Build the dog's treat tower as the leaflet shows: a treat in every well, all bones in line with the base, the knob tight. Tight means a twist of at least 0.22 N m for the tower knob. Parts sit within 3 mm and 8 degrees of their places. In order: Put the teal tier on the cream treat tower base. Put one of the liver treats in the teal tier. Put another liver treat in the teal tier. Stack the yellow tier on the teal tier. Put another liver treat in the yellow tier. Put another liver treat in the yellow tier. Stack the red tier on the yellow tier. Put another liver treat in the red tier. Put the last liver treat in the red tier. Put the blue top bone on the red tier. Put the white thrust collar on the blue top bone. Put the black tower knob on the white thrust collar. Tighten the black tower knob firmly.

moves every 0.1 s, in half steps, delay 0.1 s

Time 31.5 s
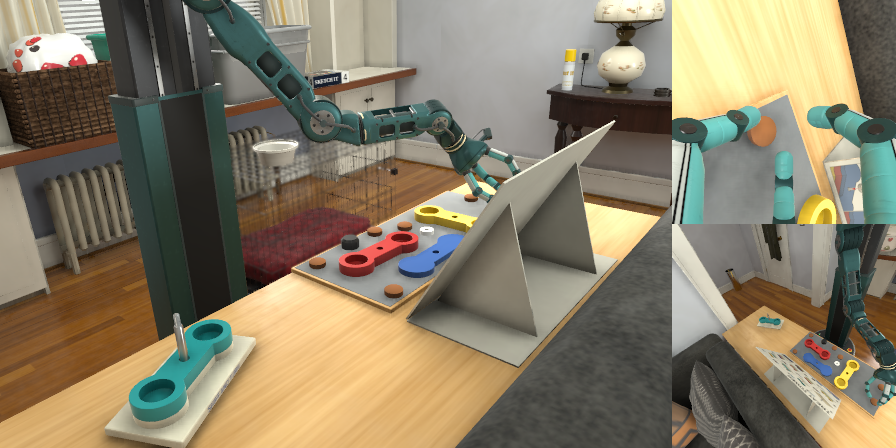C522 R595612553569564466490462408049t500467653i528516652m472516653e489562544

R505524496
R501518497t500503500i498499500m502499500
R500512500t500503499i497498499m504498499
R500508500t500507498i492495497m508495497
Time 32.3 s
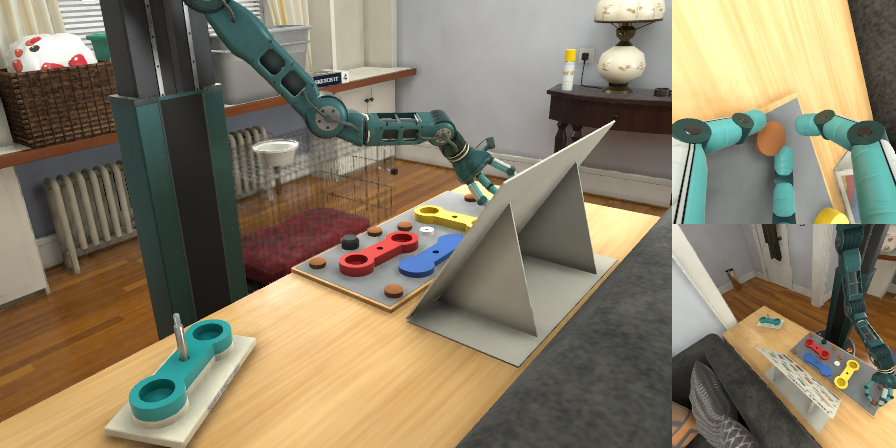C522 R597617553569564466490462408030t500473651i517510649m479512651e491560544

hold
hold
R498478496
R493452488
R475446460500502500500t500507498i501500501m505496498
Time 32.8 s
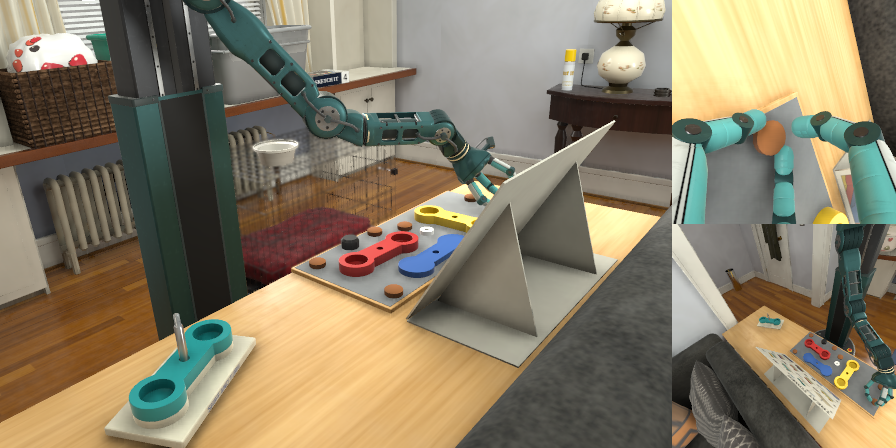C522 R596616552569564466490462408028t500473651i515508648m480512651e491561544

R452458429502506499500m504497499
R434474410500508500500m506496498
R426488403499510498500t500507498i499499500m508495497
R422496402499510498500t500507498i498499499m509494496
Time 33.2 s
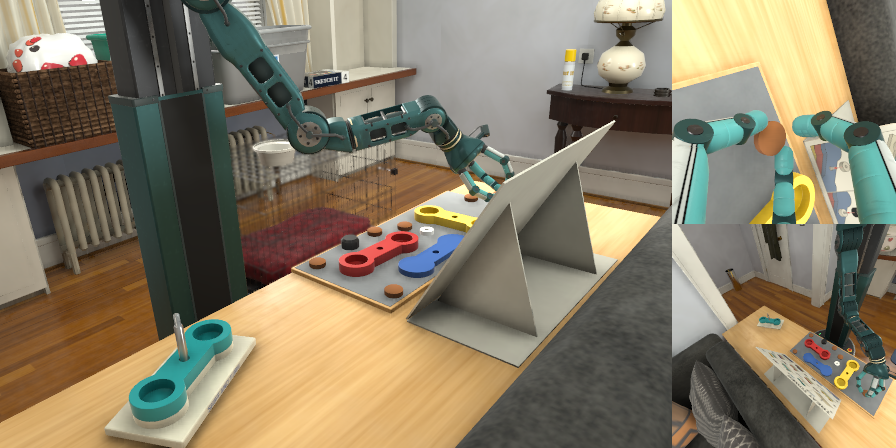C522 R587606540568564465487463408029t500474651i515509649m479512652e480568538

R420498403499510498500t500508498i497498499m510494496
R419498406497512499500m510494496
R419500406497514499500
R420500403497516499500
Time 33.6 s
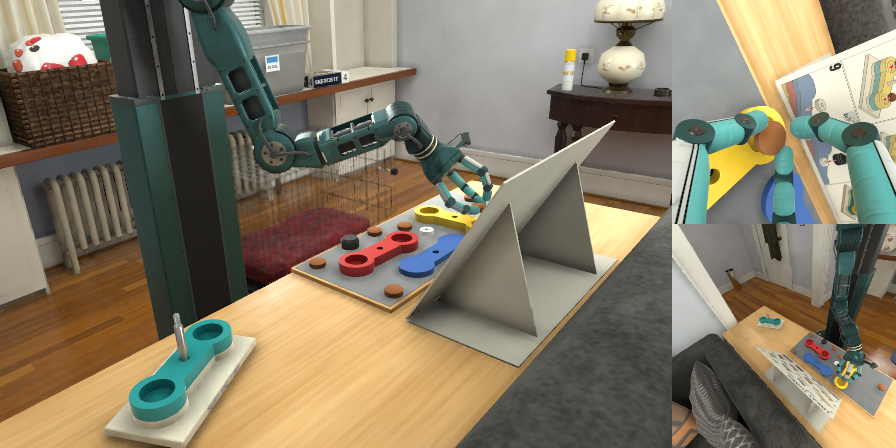C522 R570605519566563460480463409026t500475652i513507648m479512651e464575532

R423502402499516498500
R425502401499518498500
R425504401499520498500
R424504403498522501500
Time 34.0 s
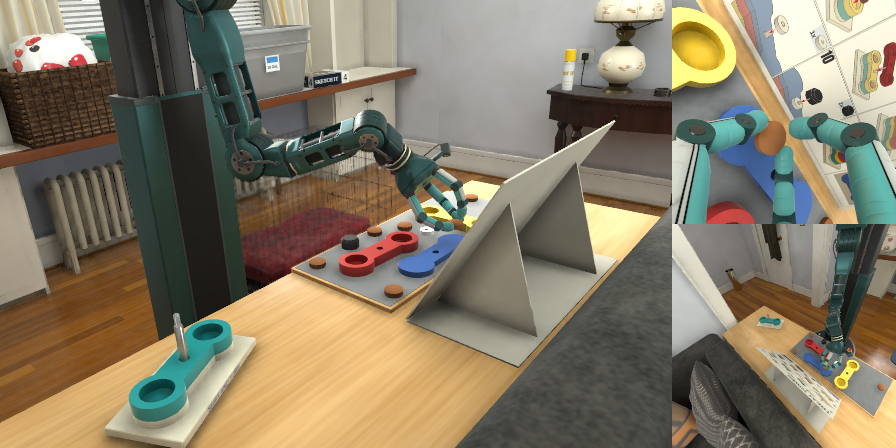C522 R553606498562562452470463412026t500475652i512507648m479512651e451578530

R424504403498522501500
R421502407500524500500
R418500408500524500500
R411496413499524503500
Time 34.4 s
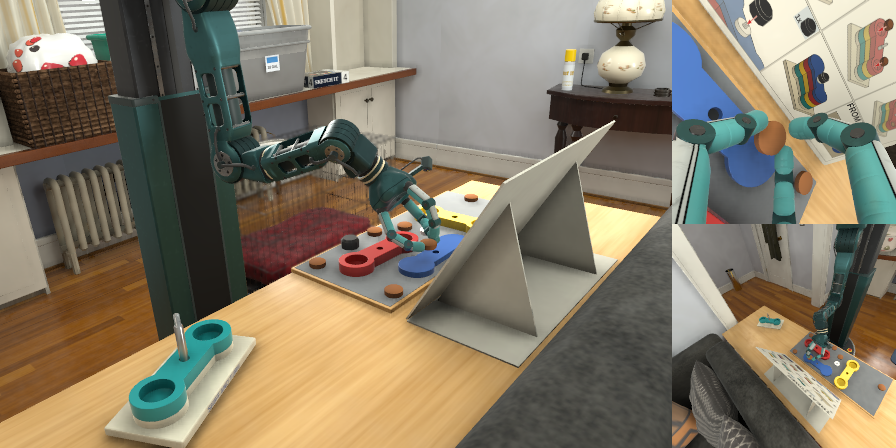C522 R536606478554562443456463418026t500475652i512507648m479512651e444579531

R407494419500524504500
R403492425502526504500
R402490429502526504500
R399490431502526506500
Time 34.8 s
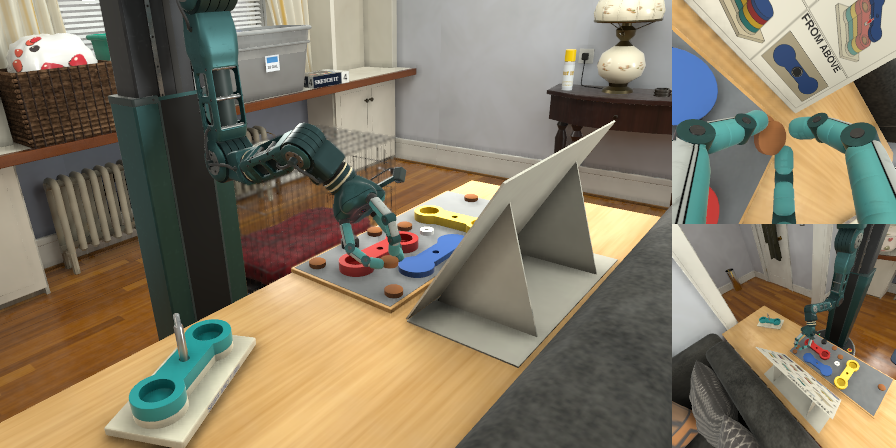C522 R516605460543564436444463426026t500475652i512507648m479512651e440579533

R397490432500526506500
R397488432500526504500
R399488431502526504500
R399490431501524502500
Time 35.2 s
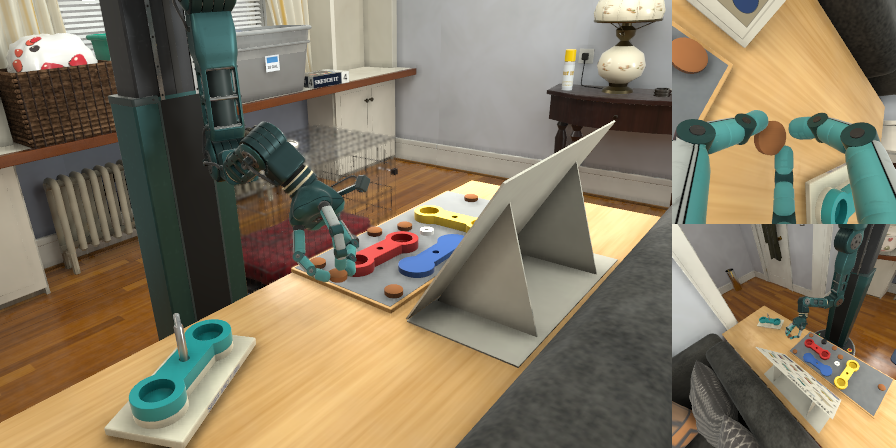C522 R494603446529565430432462437026t500475652i512507648m479512651e440579532

R398494429499524503500
R399496431498524501500
R398498434498522501500
R402504440498520501500
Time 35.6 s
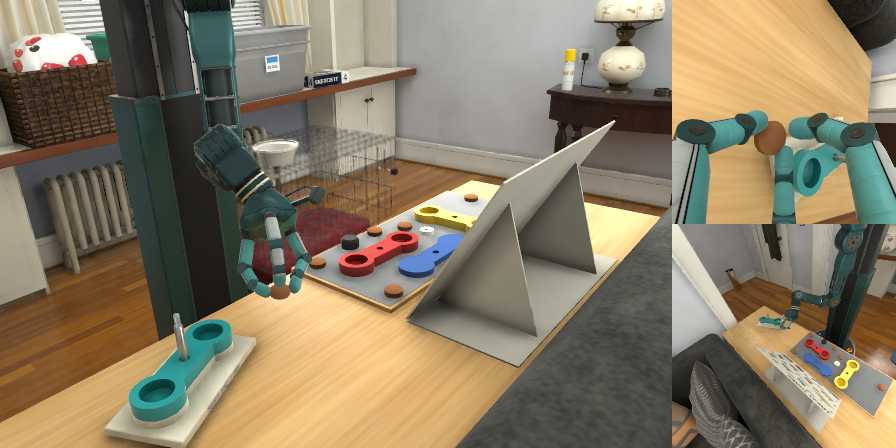C522 R471601431516565426423462449026t500475652i512507648m479512651e440579526

R412508447496518500500
R430514461496514500500
R451518475498510501500
R471520486t500507497i502501501m507495497
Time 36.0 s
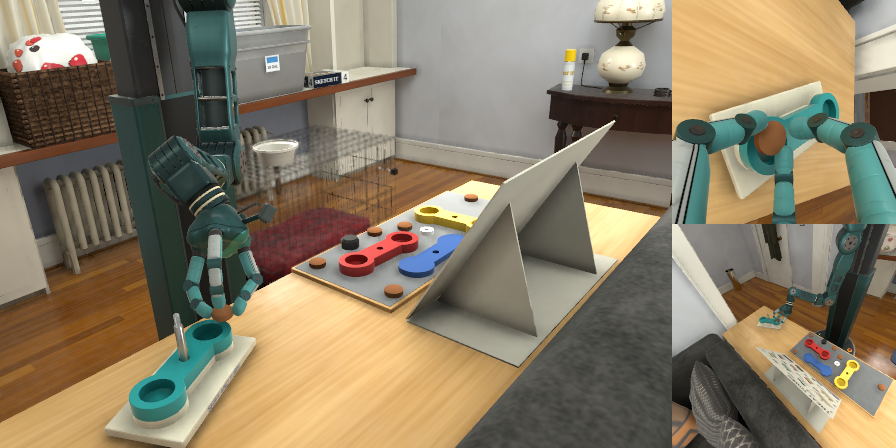C522 R452603420508564423417462460026t500475652i512507648m479512651e438578521

R487520494500504500500t500504499i505503503m504497499
R496512500t500503499i506504502m503498499
Rm503497499
Rm504497499
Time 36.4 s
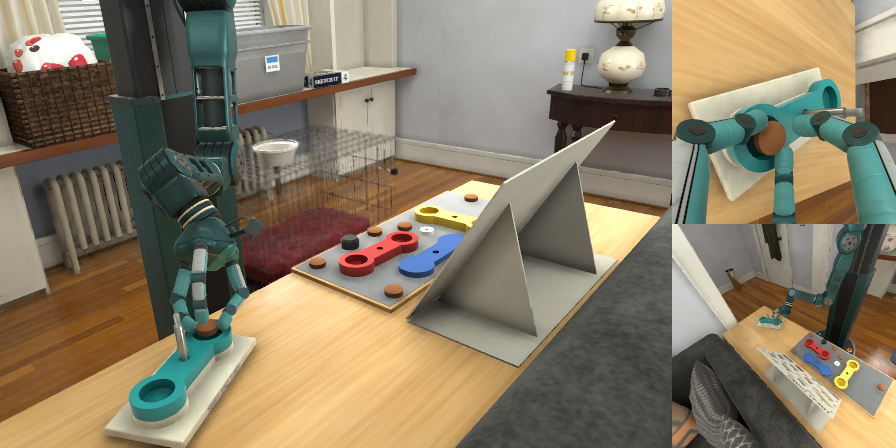C522 R448607418505564423416461462030t500474652i516509650m478513652e437578520

hold
hold
R503500501
R503500503t500503499m503498498
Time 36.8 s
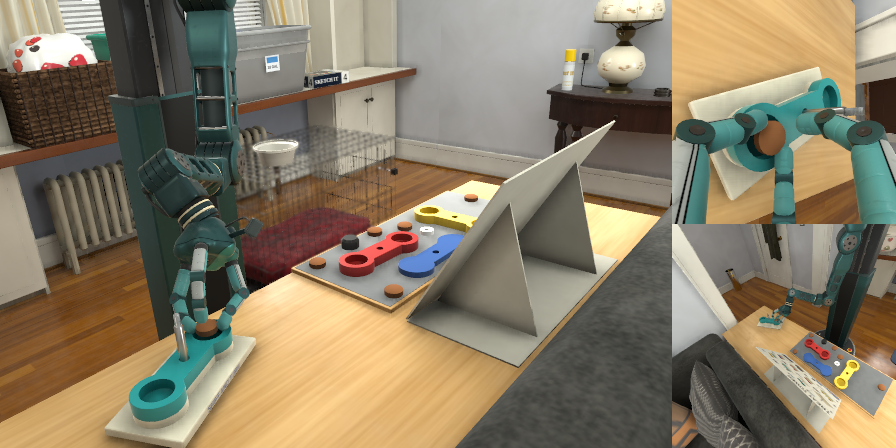C522 R448607418505564423416461462032t500474652i519511650m478513653e437578520

Rt500501500m501499500
Rt500499500m499500500
Rt500498500i501501500m499501500
Rt500497500i502501500m499501500
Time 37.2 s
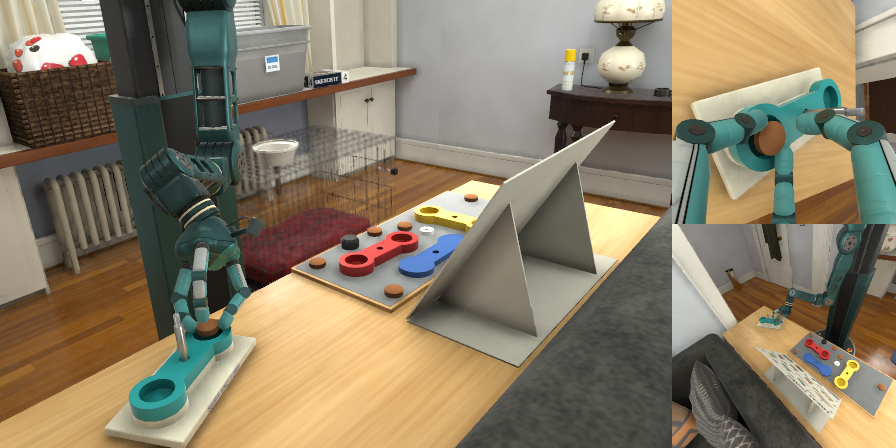C522 R448607419505564423416461462033t500474652i519511650m477513653e437578520

Rt500497500i503502500m498501500
Rt500496500i503502500m498501499
Rt500495500m497502499
Rt500495501m498501500
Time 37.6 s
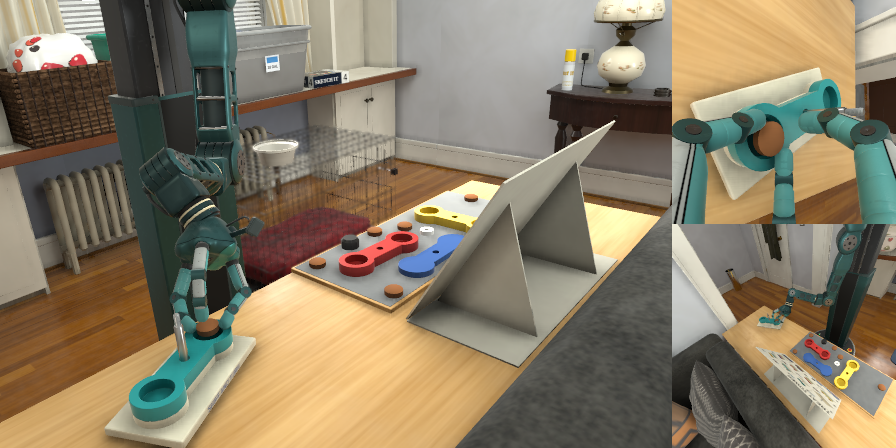C522 R448607419505564423416461462038t500472652i521512650m475514653e437578520

hold
R501498502t500494501i503502500m498501500
R505476502t500493501i504502501m498501500
R514454507501496502500t500494501i504503502
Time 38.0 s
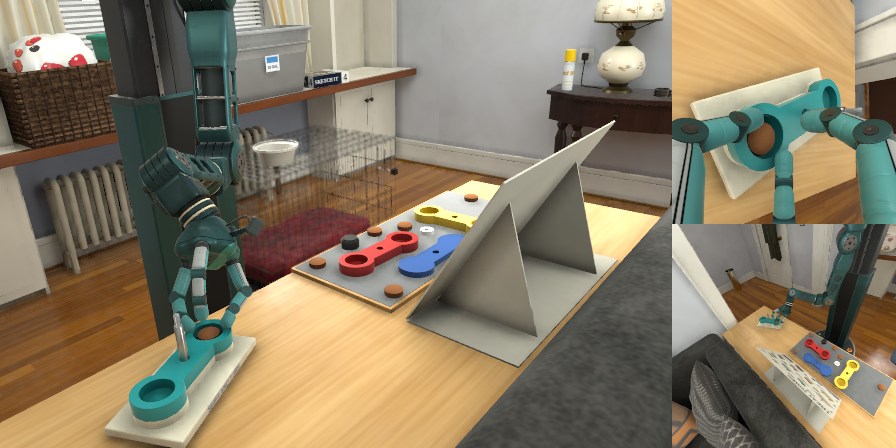C522 R448606419505564423416461462043t500469652i523513650m473516652e437578520

R541452533499490503500t500500501
R569468563500484504500t500503500i502501501
R584486585500480504500
R589498591502478504500i501501500
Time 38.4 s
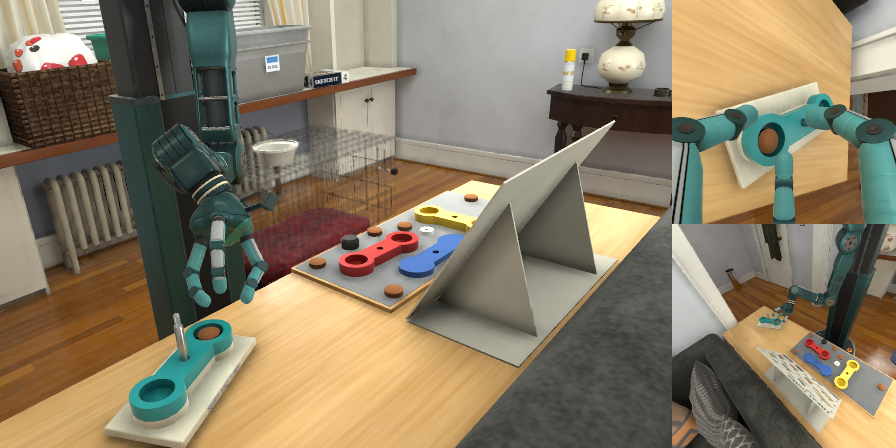C522 R457598426509564424419460457049t500465653i527516652m472516652e439578524

R590504595501478502500
R588506596501478502500
R588508596501476502500
R590508595501476502500
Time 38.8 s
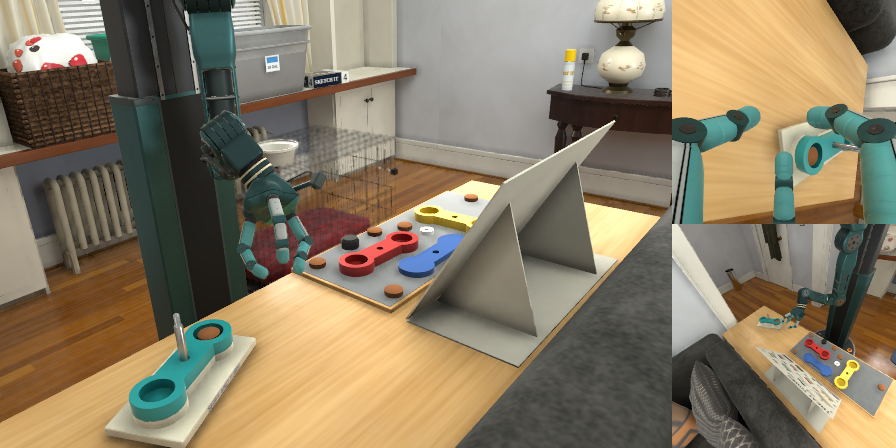C522 R476598446519565426428458445049t500467653i528516652m472516652e438579538

R590508593501478502500
R591508592502478499500
R591508592501476497500
R590508593501476497500
